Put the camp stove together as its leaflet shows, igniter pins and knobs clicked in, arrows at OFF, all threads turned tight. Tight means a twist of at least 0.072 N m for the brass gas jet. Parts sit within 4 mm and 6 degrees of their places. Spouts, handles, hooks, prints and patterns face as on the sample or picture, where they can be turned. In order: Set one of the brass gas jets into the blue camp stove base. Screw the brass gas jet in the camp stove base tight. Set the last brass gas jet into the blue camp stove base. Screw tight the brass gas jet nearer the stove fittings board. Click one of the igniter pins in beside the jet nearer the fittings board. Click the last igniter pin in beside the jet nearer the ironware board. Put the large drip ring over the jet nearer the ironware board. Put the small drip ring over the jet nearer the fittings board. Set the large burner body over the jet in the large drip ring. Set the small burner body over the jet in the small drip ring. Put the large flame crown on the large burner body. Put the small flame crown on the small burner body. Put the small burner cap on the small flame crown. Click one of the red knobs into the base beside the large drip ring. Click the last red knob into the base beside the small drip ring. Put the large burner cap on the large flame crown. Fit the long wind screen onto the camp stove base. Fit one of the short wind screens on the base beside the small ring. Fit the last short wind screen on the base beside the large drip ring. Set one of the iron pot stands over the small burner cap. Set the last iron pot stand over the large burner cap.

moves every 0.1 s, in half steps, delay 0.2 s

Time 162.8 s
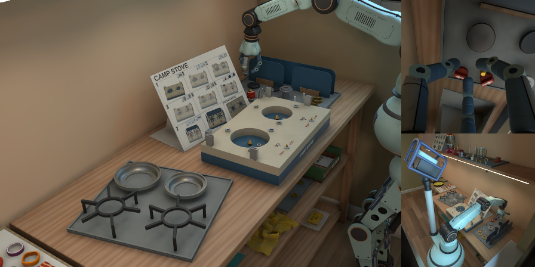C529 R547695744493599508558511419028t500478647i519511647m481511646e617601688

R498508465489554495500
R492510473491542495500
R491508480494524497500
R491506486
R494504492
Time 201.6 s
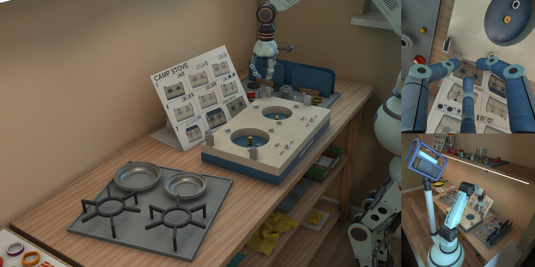C529 R559674678500600500434500425028t500478647i519511647m481511646e629564655

R537550580501480501500
R537554571501482499500
R532556559501486499500
R524554545501490501500
R515546528
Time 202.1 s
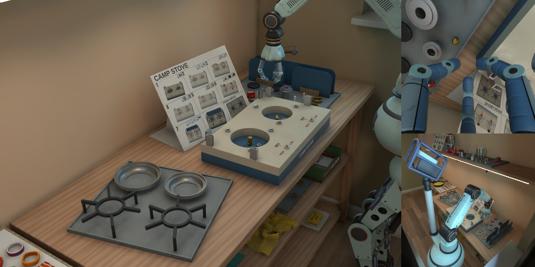C529 R569688699500600499449500414028t500478647i519511647m481511646e629568667

R507536515501498499500
R503526506
R500514503
R500506500
hold
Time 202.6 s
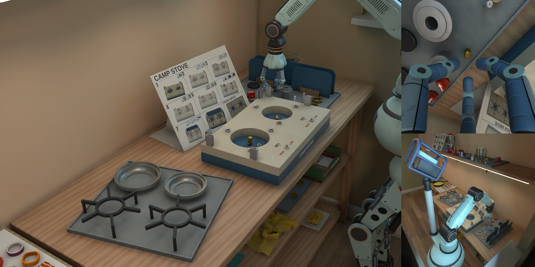C529 R572698705501600500453500412028t500478647i519511647m481511646e626574673

hold
R500514500500500503500
R501528501
R501540501
R500546500
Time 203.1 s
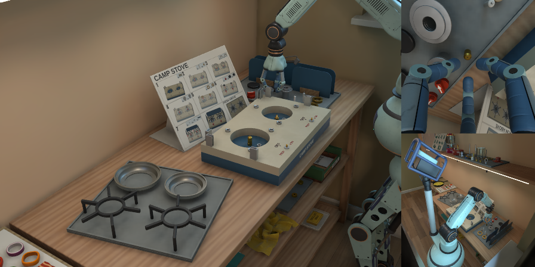C529 R572701705500600500452500412028t500478647i519511647m481511646e625575673

R500544500
R500536500t500506500i496497500m504498500
R500524500
R501514499t500506500i496497500m504498500
Rt500506500i495498500m504498500
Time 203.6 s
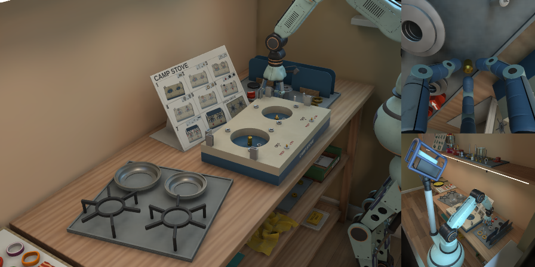C529 R572711705499600500452500412023t500481647i518510647m483510646e621581676

Rt500506500i495498500m504498500
Rt500506500i495498500m504498500
Rt500502499i499499499m501499499
Rt500506497i493495496m507495496
Rt500510494i487492492m513492492
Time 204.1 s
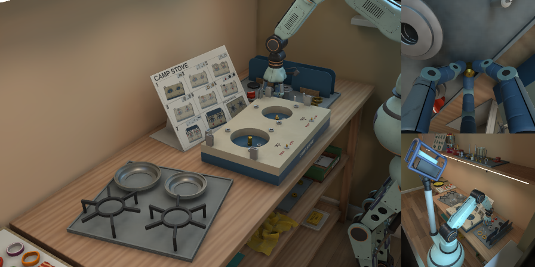C529 R572712705499600500452500412012t500488648i513508648m486509647e621582676

Rt500513493i483490490m517490490
Rt500513493
Rm515491491
R500492500
R500482500
